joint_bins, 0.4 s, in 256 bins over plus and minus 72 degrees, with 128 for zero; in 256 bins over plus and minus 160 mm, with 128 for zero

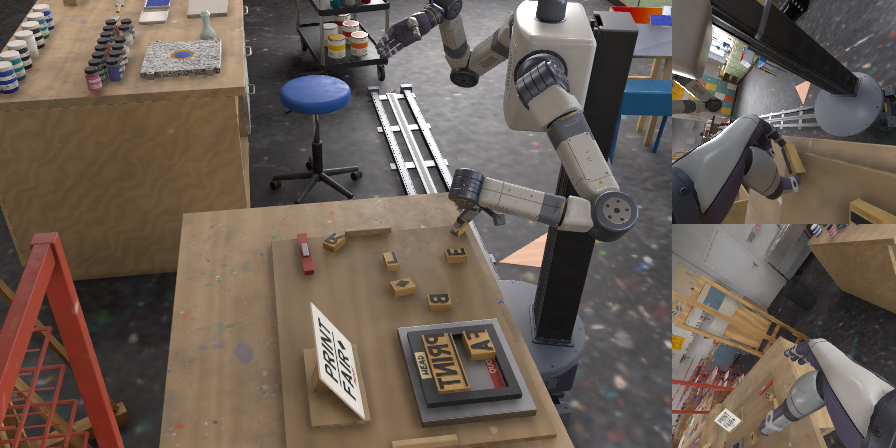R joints 31 34 -9 143 -120 78 -66, 436 -72 360, 10 98 -14, 93 -15 -35, 96, tips 15 -12 123, 21 106 124, 4 106 125, -13 107 122, -28 104 102. L joints -43 42 35 132 95 -95 -117, 226 317 37, 32 -20 -93, 54 84 1, 31, tips 15 -14 124, 15 -76 125, 7 -44 74, -10 -40 65, -21 -39 59. Torso joints 718. Base. Camera 292 1808 1092, 14 -80 -58, -99 -16 -2

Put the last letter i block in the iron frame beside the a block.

128 128 128 128 128 128 128 255 128 128 128 128 128 128 128 128 128 128 128 128 128 128 128 126 128 145 133 140 122 138 40 128 122 128 128 133 127 128 128 125 128 128 125 129 128 125 128 128 128 128
